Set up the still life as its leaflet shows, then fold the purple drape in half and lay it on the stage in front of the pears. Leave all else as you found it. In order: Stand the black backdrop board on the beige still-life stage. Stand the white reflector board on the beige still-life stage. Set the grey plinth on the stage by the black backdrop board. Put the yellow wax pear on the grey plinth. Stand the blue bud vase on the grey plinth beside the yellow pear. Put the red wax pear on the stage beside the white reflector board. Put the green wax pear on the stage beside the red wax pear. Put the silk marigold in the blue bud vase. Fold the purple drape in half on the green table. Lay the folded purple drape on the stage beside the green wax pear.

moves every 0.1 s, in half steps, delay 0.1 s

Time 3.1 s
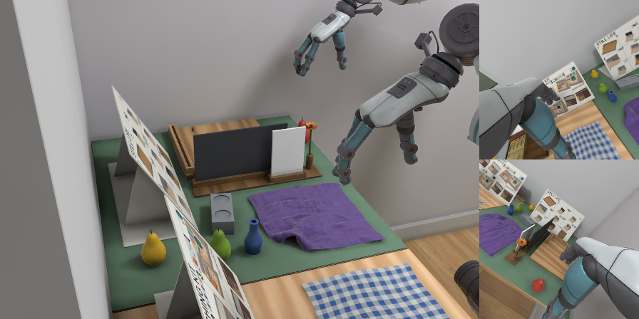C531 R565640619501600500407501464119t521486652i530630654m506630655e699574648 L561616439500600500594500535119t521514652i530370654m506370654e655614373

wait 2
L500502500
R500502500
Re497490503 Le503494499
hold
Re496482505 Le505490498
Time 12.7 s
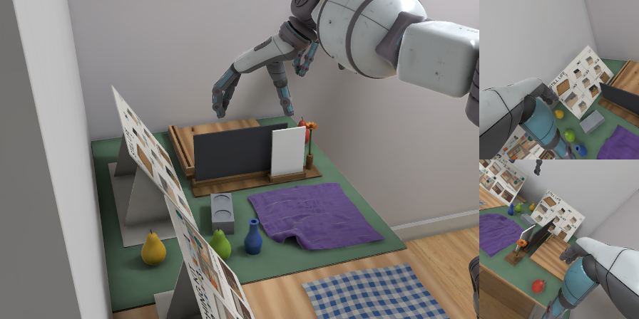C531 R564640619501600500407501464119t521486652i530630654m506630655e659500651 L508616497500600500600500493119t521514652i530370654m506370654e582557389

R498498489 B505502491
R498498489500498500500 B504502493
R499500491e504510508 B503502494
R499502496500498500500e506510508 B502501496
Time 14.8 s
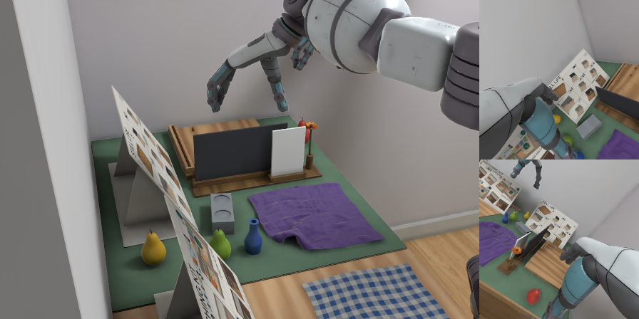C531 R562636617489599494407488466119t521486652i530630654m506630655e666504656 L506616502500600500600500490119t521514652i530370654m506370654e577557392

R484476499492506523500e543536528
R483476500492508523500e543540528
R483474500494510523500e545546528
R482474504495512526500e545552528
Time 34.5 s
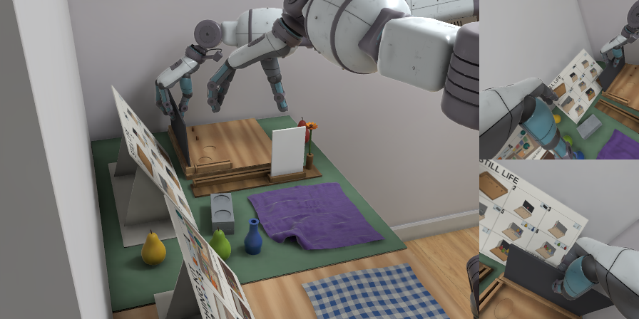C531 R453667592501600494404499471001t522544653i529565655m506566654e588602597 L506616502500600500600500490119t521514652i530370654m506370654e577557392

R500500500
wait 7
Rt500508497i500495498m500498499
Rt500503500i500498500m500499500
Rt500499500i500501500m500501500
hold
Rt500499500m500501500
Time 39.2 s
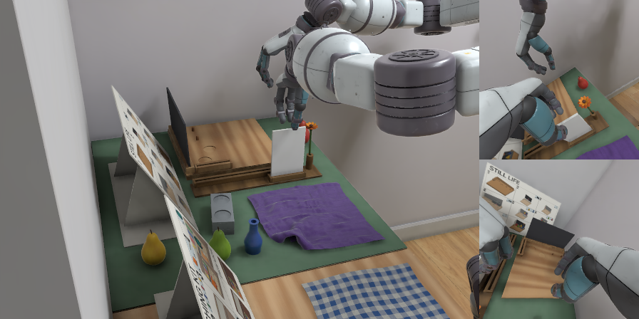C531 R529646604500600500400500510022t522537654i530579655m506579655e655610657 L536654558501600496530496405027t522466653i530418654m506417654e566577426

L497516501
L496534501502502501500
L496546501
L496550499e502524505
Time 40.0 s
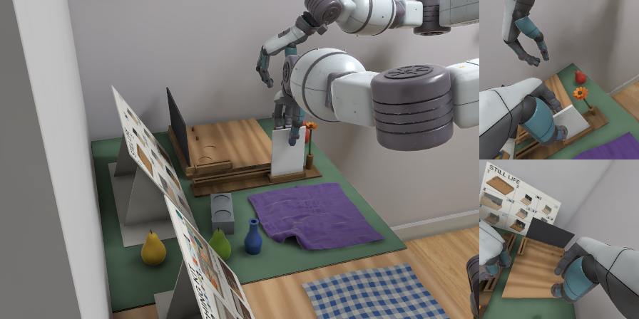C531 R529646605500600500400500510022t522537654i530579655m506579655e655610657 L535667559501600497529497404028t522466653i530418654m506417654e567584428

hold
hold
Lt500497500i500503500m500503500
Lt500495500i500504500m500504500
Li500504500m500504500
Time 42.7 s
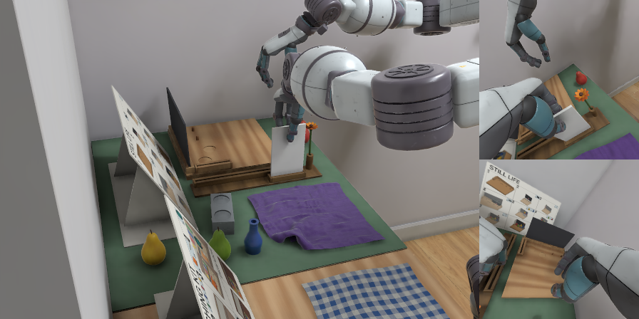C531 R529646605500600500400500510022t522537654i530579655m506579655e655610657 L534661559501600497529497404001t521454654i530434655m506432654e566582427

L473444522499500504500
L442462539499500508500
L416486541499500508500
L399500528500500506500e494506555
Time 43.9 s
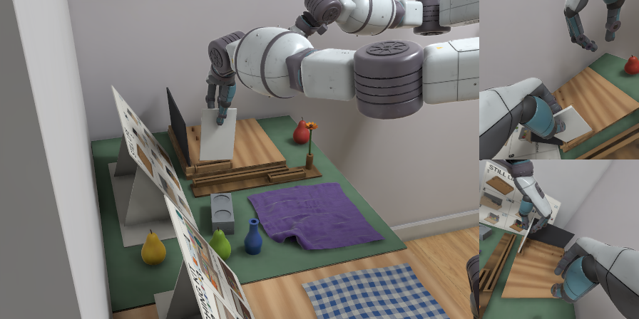C531 R529646605500600500400500510022t522537654i530579655m506579655e655610657 L485656568491600497529500404001t521454654i530434655m506431654e565584456

hold
hold
hold
L500502500
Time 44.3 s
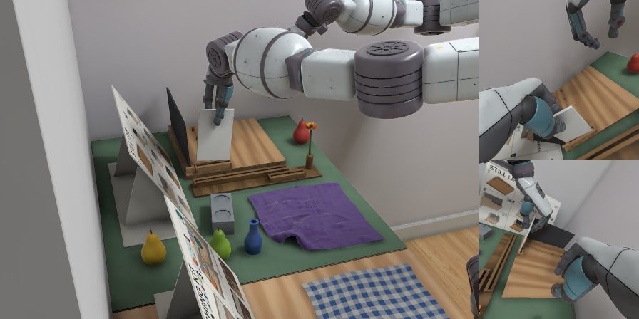C531 R529646604500600500400500510022t522537654i530579655m506579655e655610657 L485656567490599497529500404001t521454654i530434655m506431654e565584457

L500502500501498503500
L500504500503496503500
L501504498503494503500
L501506498504494501500
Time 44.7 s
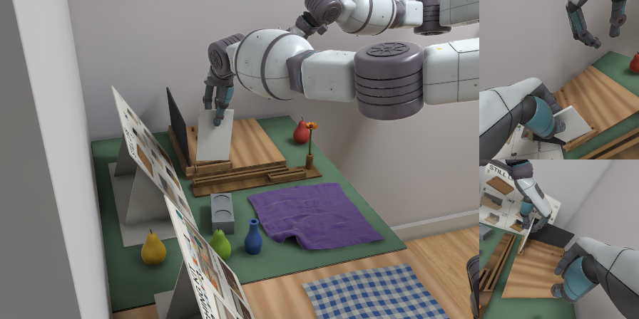C531 R529646605500600500400500510022t522537654i530579655m506579655e655610657 L485657567488599498532502405001t521454654i530434655m506431654e565584455

L501504498506494502500
L501506498
L502508501
L501508503
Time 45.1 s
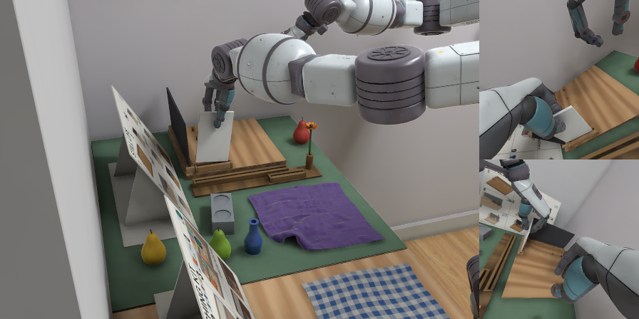C531 R529646604500600500400500510022t522537654i530579655m506579655e655610657 L485658567487599500535504406001t521454654i530434655m506431654e565585453

L502508501
L504506501
L506506502
L504504501
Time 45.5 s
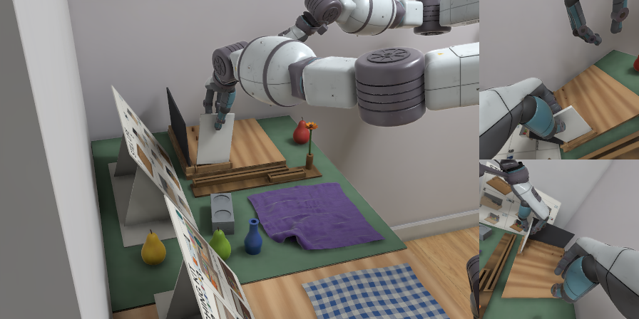C531 R529646605500600500400500510022t522537654i530579655m506579655e655610657 L485660568487599500534504406001t521454654i530434655m506431654e565586454

L500504500501500498500
L496504499501500496500
L492506497502500494500
L491506497503500492500
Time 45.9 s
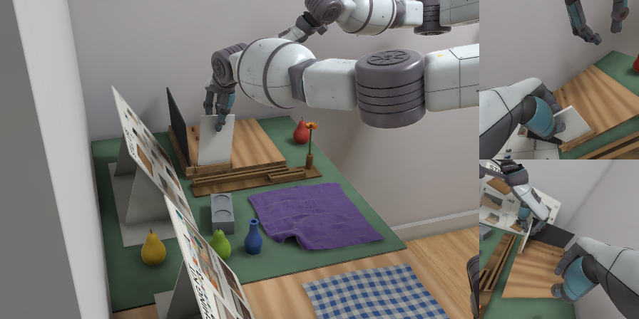C531 R529646605500600500400500510022t522537654i530579655m506579655e655610657 L485661567490599501535504406001t521454654i530434655m506431654e566588455

L489506494505500493500
L490506492504500495500
L493506491504500495500
L493506491506500496500
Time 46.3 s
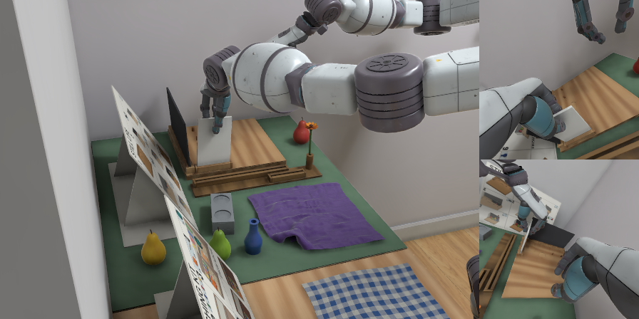C531 R529646605500600500400500510022t522537654i530579655m506579655e655610657 L483662566494600503535505406001t521454654i530434655m506431654e566590456

L494508492505500498500
L498510493504500499500
L499508496
L501510498
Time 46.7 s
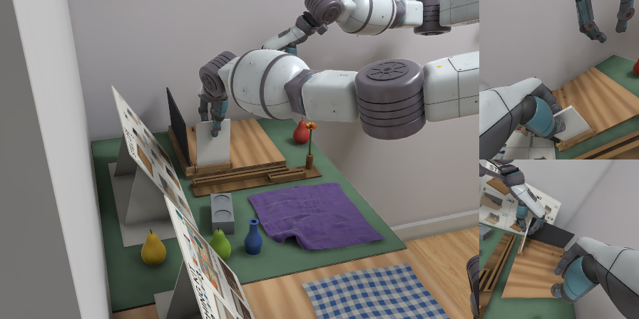C531 R529646605500600500400500510022t522537654i530579655m506579655e655610657 L482664565496600507535508407001t521454654i530434655m506431654e567593455

L500508500
L500508500
Lt503490497
hold
hold
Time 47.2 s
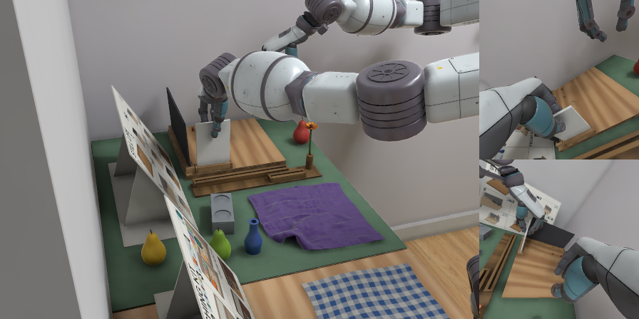C531 R529646604500600500400500510022t522537654i530579655m506579655e655610657 L482664565496600507535508407001t521454654i530434655m506431654e567593455

L500500500500500500500
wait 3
L500500500
hold
hold
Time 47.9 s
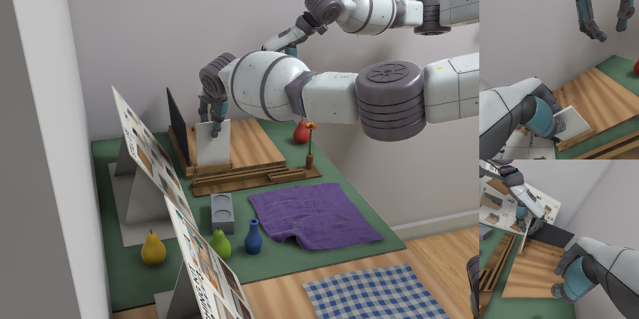C531 R529646605500600500400500510022t522537654i530579655m506579655e655610657 L482664565496600507535508407002t521455654i530433655m506431654e567593455

hold
Lt502493498i500507497m500502499
Lt501497499i500502499m500501499
Lt500501500i500499500m500499500
hold
Lt500501500i500499500m500499500
Li500499500m500499500
Lt500503500i500497500m500497500
Lt500506500i500492500m500493500
Lt500508500i500489500m500491500
Lt501505500
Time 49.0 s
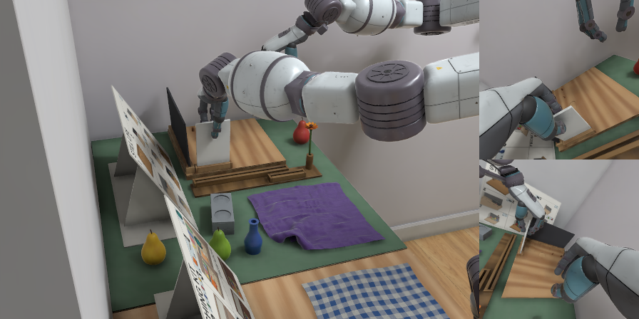C531 R529646605500600500400500510022t522537654i530579655m506579655e655610657 L482664565496600507535508407010t521459654i530429655m506427654e567593455

hold
hold
hold
hold
R491500478502500501500t500498500i500502500m500502500 L501480498
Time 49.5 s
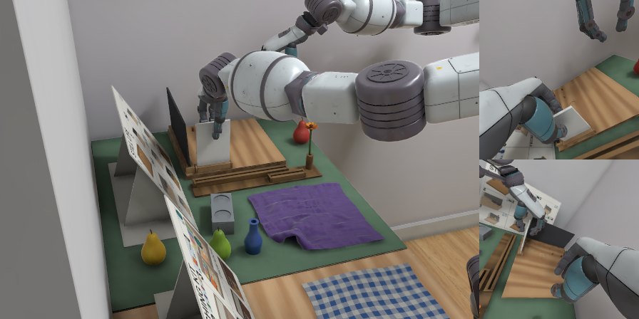C531 R529646605500600500400500510022t522537654i530579655m506579655e655610657 L482664565496600507535508407023t522464654i530420655m506421654e567593455

R482500455505498504500t500494500i500506500m500506500 L502456494
R472502429507498505500t500491500i500509500m500509500 L503428486
R467504412509498505500t500489500i500511500m500511500 L508416471501498498500e488452449
R464510403508496507500t500488500i500511500m500511500 L516428442499496497500e492452419
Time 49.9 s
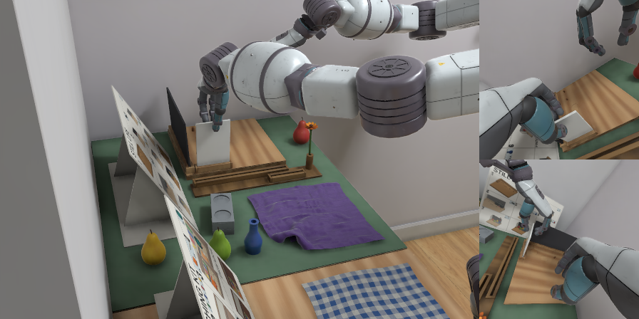C531 R526646596498600503400498509032t521532654i530584655m506585655e649614653 L483655564496600507535508407023t522464654i530420655m506420654e566589451

R463516400510496508500t500488500i500511500m500511500 L524454413499494497500e500466396
R462528402510496508500t500488500i500511500m500511500 L529478400499494497500e510482385
R461534404510496508500t500490500i500510500m500510500 L528488395499494497500e516486387
R464542409509496505500 L531502394499494497500e523492392
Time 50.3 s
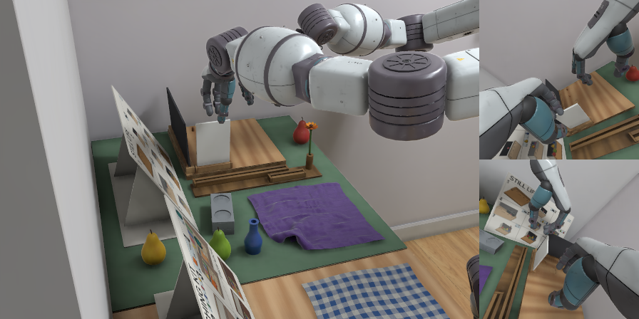C531 R517649575493599510400492506060t521518654i530598655m506598655e635622640 L487644547495600506539507408023t522464654i530420655m506420654e566581430

R465542412508496507500 L531502394497494497500e528490395
R467546412508496507500 L532500395498494495500e530490400
R468550410508496507500 L533504393498494495500e535494404
R465546412508496507500 L529500392497494497500e541492406
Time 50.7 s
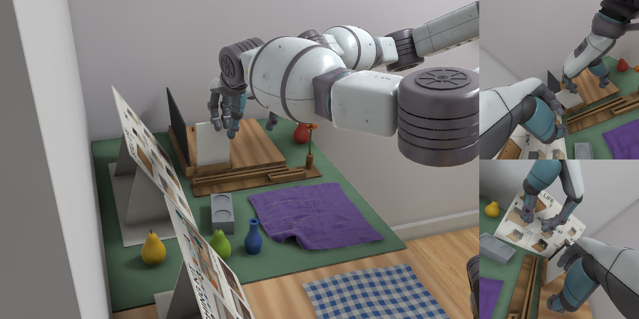C531 R509661554488598516401488502072t521512654i530604655m506605655e622631622 L495644522497600504544505410023t522464654i530420655m506420654e573578401

R465544412510496508500 L529498393499492497500e544488410
R468550410510496508500 L532504395497492497500e547492413
R467548412508496507500 L531500394497494497500e550492418
R466546414508496507500 L528498395499494497500e553490421
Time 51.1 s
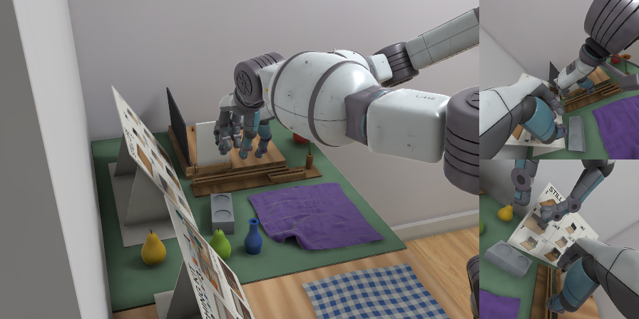C531 R501670534483596523402483498072t521512654i530604655m506605655e614636605 L502644498498600503549503413023t522464654i530420655m506420654e584576382

R466548414508496507500 L528500395499494497500e556490424
R468548415508496507500 L531502394497494497500
R471542424506496506500 L531500394497494497500
R478534442505496504500 L530500400497494497500
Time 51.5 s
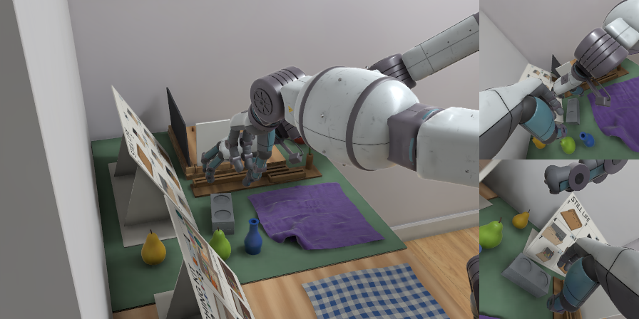C531 R494679518478594527402479495072t521512654i530604655m506605655e609638591 L507644478498600502552502415023t522464654i530420655m506420654e594575369

R486524461503498503500e487502466 L528500408497494497500e555488445
R493510483 L521498429e544486458
R498504499 L514500454498496499500
L505500479
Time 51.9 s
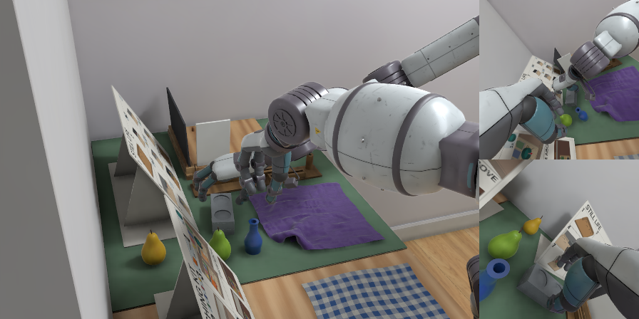C531 R490684509476592530403477493072t521512654i530604655m506605655e605639582 L514644457499600500556500417023t522464654i530420655m506420654e607573356

hold
hold
R498500499
R500504500
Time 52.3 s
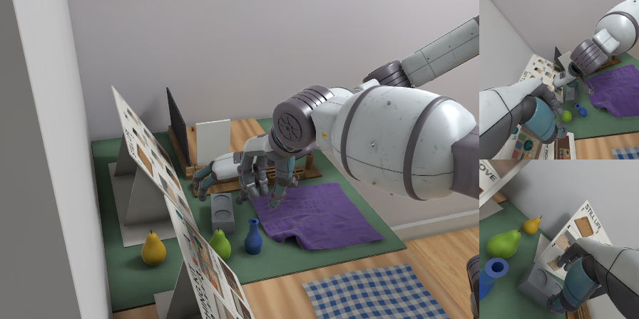C531 R490684509476593529403477493072t521512654i530604655m506605655e606639582 L514644456500600500557500418023t522464654i530420655m506420654e608573356

R503526499499498502500
R504550499499498504500
R504556499 L500500500
R503546499
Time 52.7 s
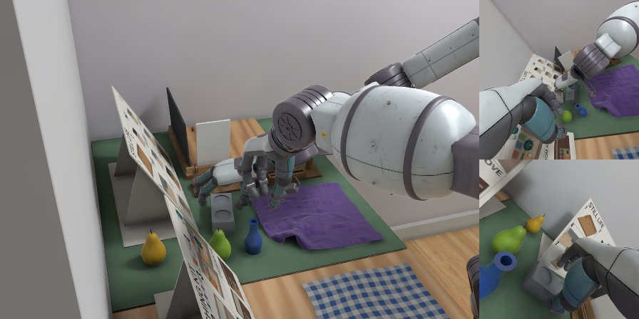C531 R491690509475592529403476492072t521512654i530604655m506605655e607641582 L514644455500600499557500418023t522464654i530420655m506420654e608573356

R501526498
hold
hold
Rt501499500
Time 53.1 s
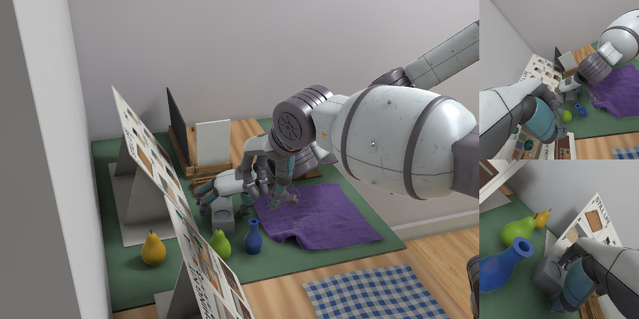C531 R491696509474592529403476492071t520512654i530604655m506605655e609643580 L514644455500600499557500418023t522464654i530420655m506420654e608573356

Rt501502500m500498500
Rt501505500i500496500m500495500
hold
Rm500495500
R497504501i500496500m500495500
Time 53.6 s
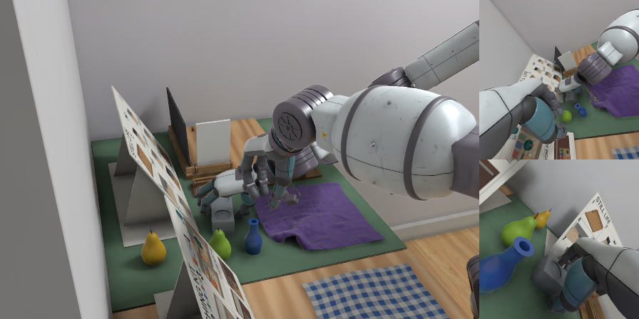C531 R491696509475592529403476492066t520514653i530601655m506600655e609643580 L514644455500600499557500418023t522464654i530420655m506420654e608573356

Rt501504500i500495500m500495500
Ri500495500m500495500
Rt501504500i500494500m499500500
Rt501504500i500494500
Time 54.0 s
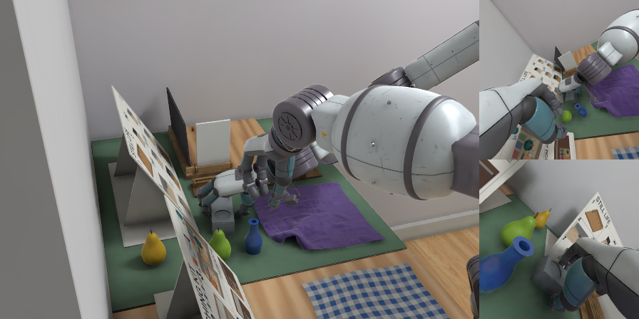C531 R491696509475592529403476492060t520516653i530596655m506596655e609643580 L514644455500600499557500418023t522464654i530420655m506420654e608573356

Rt501505500i500493500m500501500
Rt501505500i500499500
Rt501505500
Rt501503500i500496499m500498500
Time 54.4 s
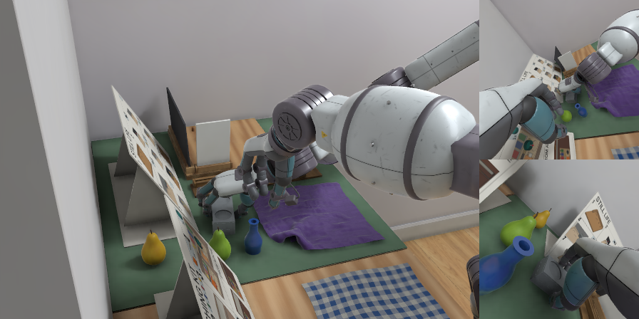C531 R491696509474592529403476492055t520519653i530593655m506597655e609643580 L514644455500600499557500418023t522464654i530420655m506420654e608573356

Rt502506499i500492498m500497499
Rt502510499i500489498m500496499
Rt502511499
Rm500497500
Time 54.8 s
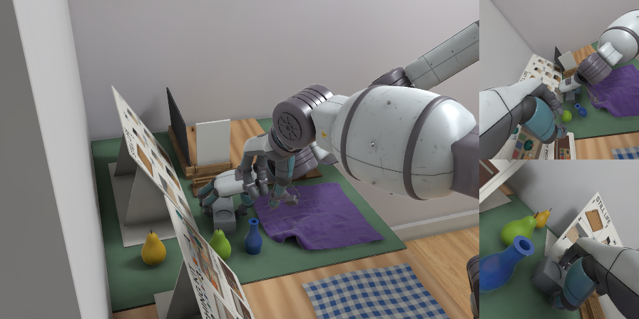C531 R491696509474592529403476492052t520519653i530590654m506594654e609643580 L514644455500600499557500418023t522464654i530420655m506420654e608573356

Rt502512499
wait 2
R507482509e498494518
R517464519
R535458540500498500500
R555464560
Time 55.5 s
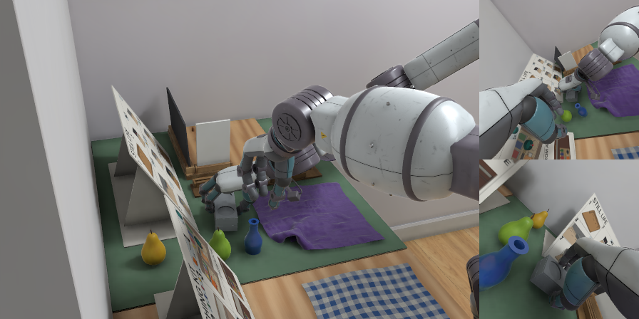C531 R493691511474592528403475492052t521520653i530590655m506594654e611643588 L514644455500600500557500418023t522464654i530420655m506420654e608573356

R567472574500498500500e546500592
R569478577500498500500e549494596
R565482580500498500500e553492592
R563486581501498498500e558488590
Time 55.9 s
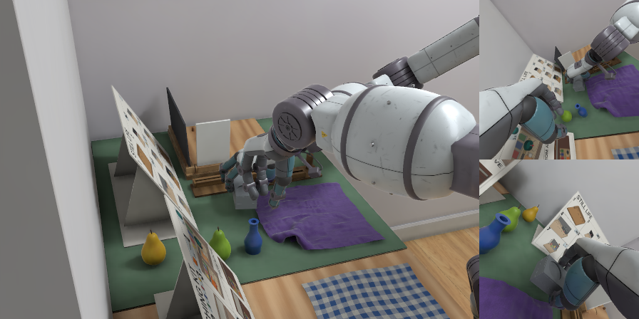C531 R508685527473592528404475490052t521520653i530590655m506594654e622642608 L514643456500600500557500418023t522464654i530420655m506420654e608573356

R553486591501496498500e556480589
R540488597501496498500e554472589
R523494603501496498500e549466583
R506494606500494500500e545460577
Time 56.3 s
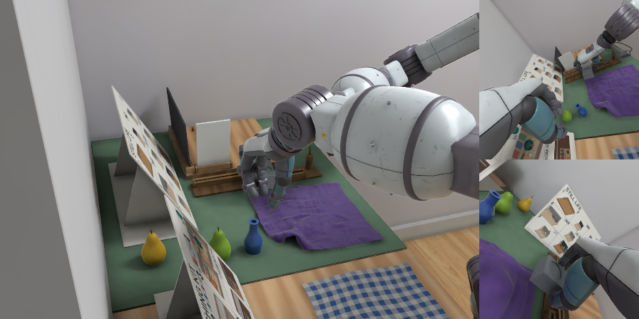C531 R518683546472592527404475487052t521520653i530590655m506594654e634637627 L514644455500600500557500418023t522464654i530420655m506420654e608573355

R493498606500494500500e541456570
R489500604499494497500e536456561
R485498605498494499500e533456556
R485500605500494500500e533456552
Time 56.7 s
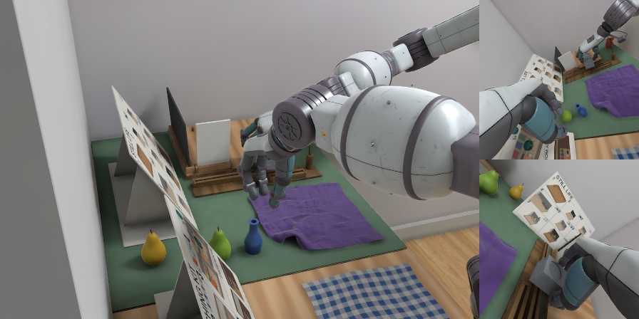C531 R516682569471592526405475482052t521520653i530590655m506594654e642627641 L514644455500600499557500418023t522464654i530420655m506420654e608573356

R485500605500494500500e530456547
R483498604500494500500t500511498m500498499e527456543
R477500602500494500500e519460536
R465498596500494500500e508462526
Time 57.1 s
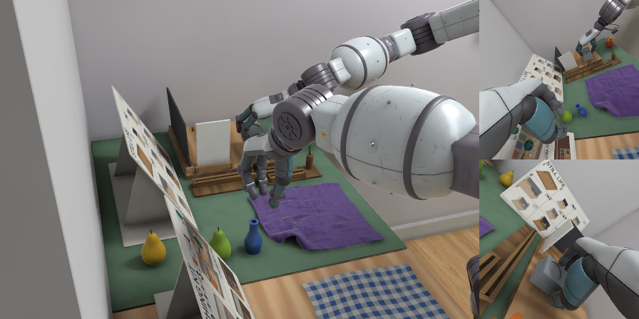C531 R513683592470592525406476478052t521520653i530590655m506593654e648618650 L514644456500600499557500418023t522464654i530420655m506420654e608573356

R447498585500494500500
R432498574500494500500
R417502556500496500500
R406498544500496500500
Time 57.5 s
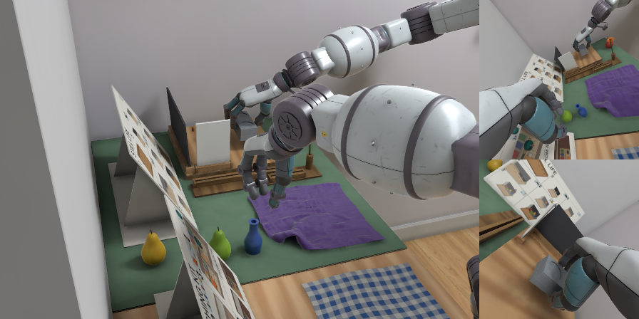C531 R500683610469592523407476474052t520520653i530590655m506593654e641613649 L514644456500600499557500418023t522464654i530420655m506420654e608573356

R402500532
R400500525500498500500e418484455
R404508513e417486446
R413510508501498503500e423490441
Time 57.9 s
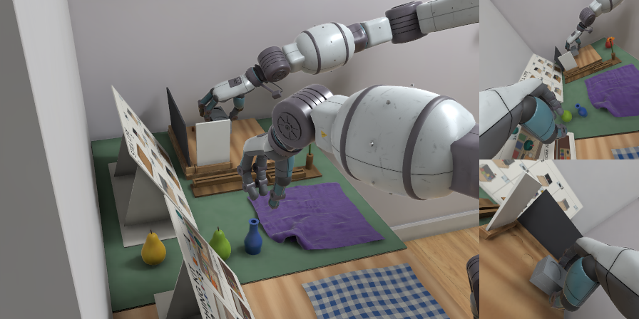C531 R479683617469593522407476472052t520520653i530590655m506593654e624610640 L514644455500600499557500418023t522464654i530420655m506420654e608573356

R434514496
R456512493
R479508493
hold
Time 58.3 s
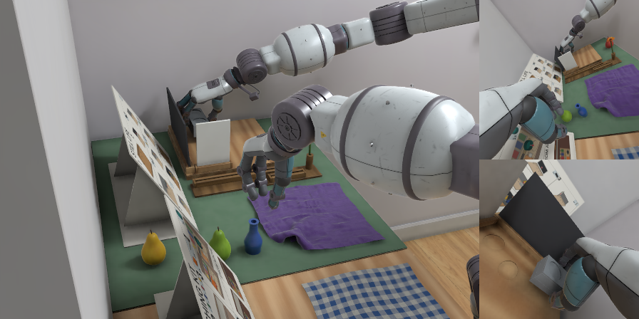C531 R465686617468592522407475471052t520520653i530590655m506593654e614609631 L514644455500600499557500418023t522464654i530420655m506420654e608573356

hold
hold
hold
hold
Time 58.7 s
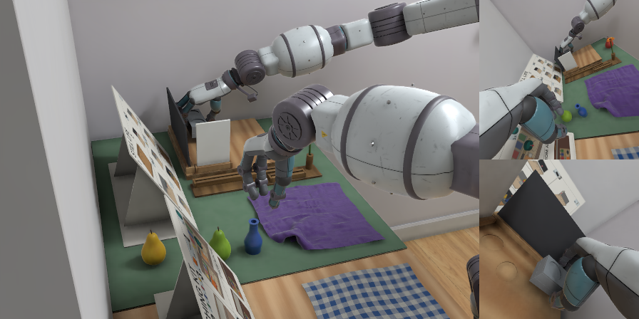C531 R465686617468592522408475471052t520520653i530590655m506593654e614609631 L514644456500600499557500418023t522464654i530420655m506420654e608573356

R501500498
R501500498
hold
hold
R500502500499502497500
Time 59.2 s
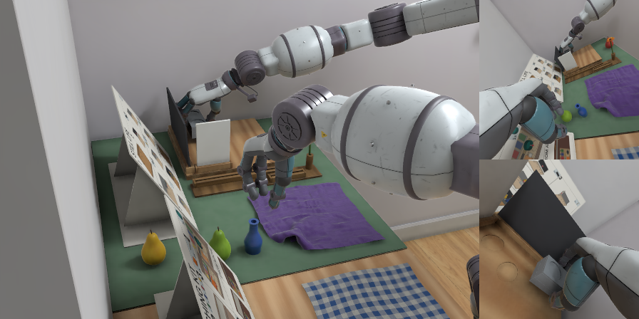C531 R465686616468592522408475471052t520520653i530590655m506593654e614610631 L514644455500600499557500418023t522464654i530420655m506420654e608573356

R498508499
R496510499499502497500
R498510499
R498508499501502498500
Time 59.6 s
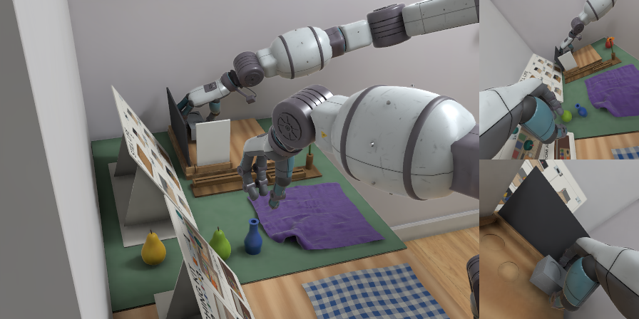C531 R465688616470593522407476473052t520520653i530590655m506593654e613610629 L514644455500600499557500418023t522464654i530420655m506420654e608573356

R500510500
R501510498
R500510500
R500512500
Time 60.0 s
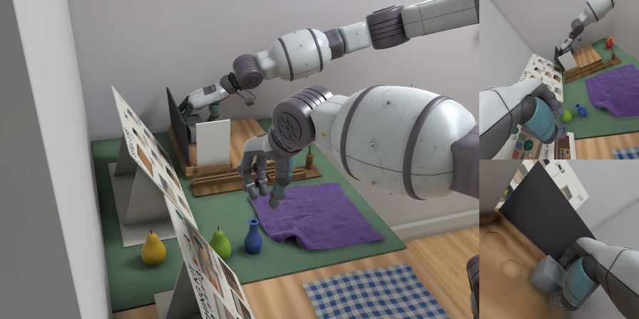C531 R465690616471593522406477473052t520520653i530590655m506594654e612611628 L514644455500600499557500418023t522464654i530420655m506420654e608573356

R502512501
R500510500
R500510500
hold
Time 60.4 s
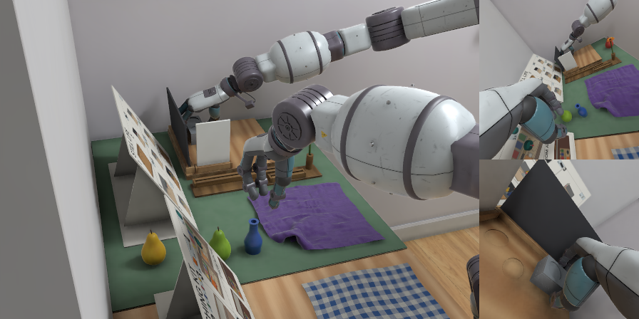C531 R465692616471593522406477473051t520520653i530590655m506593654e612612627 L514644455500600499557500418023t522464654i530420655m506420654e608573356

R502510501500500500500
R500500500
hold
hold
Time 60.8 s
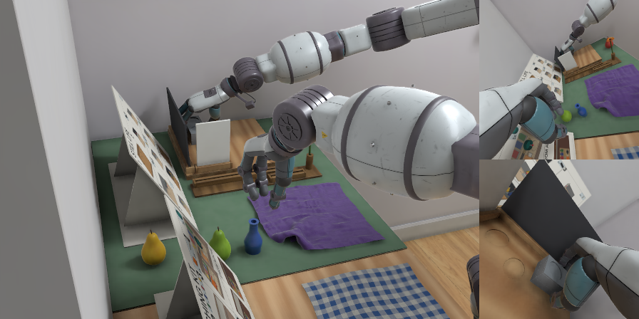C531 R465692616471593522406477473051t519520653i530590655m506594654e612612627 L514644455500600499557500418023t522464654i530420655m506420654e608573356

hold
Rt503511499
hold
Rt501506500i500496500m500499500
Rt499500500i500500501m500500501
Rt500499500i500501500m500501500
hold
R499502502t500499500i500501499m500501499
Ri500501500m500502500
Rt500496500i500504500m500504500
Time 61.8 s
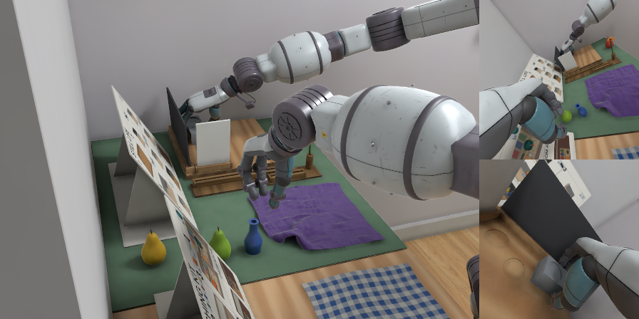C531 R465692616471593522406477473055t519518653i530592655m506595654e612612627 L514644455500600499557500418023t522464654i530420655m506420654e608573356

Ri500503500m500505500
Rt500495500m500505500
hold
Rt501495500m500503500
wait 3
